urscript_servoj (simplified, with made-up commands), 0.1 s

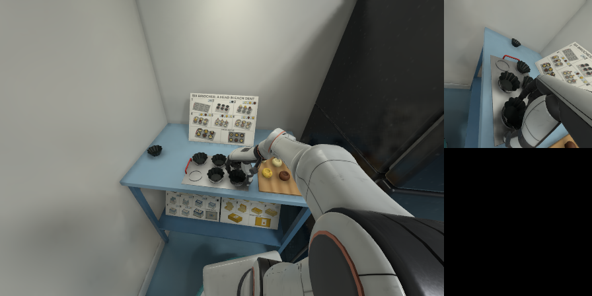R joints 20 -14 132 28 56 -96, 470 -14 888, 0 1 -100, 81 59 1, 59, tips 21 11 176, 22 121 178, 9 62 105, -15 58 94, -30 56 84. Torso joints 363. Base. Head -10 39. Camera 25 141 1441, 76 -14 -63, -17 -98 0
servoj([0.3446, -0.2410, 2.3015, 0.4898, 0.9766, -1.6824])
rq_move(145)
set_thumb([0.021, 0.011, 0.176])
set_index([0.022, 0.121, 0.178])
set_middle([0.009, 0.062, 0.105])
set_ring([-0.015, 0.058, 0.094])
set_little([-0.030, 0.056, 0.084])
set_torso([0.363])
set_base([0.000, 0.000, 0.0000])
set_head([-0.1749, 0.6815])

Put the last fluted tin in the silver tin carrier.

servoj([0.3437, -0.2582, 2.2773, 0.4545, 1.0126, -1.6555])
set_ring([-0.015, 0.058, 0.093])
set_little([-0.031, 0.056, 0.083])
